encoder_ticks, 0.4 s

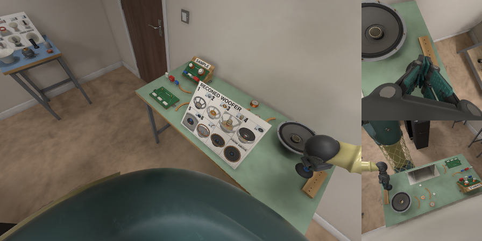R joints 106 54 50 129 54 84 132, 620 -325 161, 33 -41 -85, -78 -63 1, 1. Torso joints 813. Base. Camera 113 38 803, 51 32 -80, 53 -85 0
3257,2666,2615,3516,2666,3001,3550,1,813,0,0,2048

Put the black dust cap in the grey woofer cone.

3242,2581,2670,3375,2807,3052,3645,0,813,0,0,2048
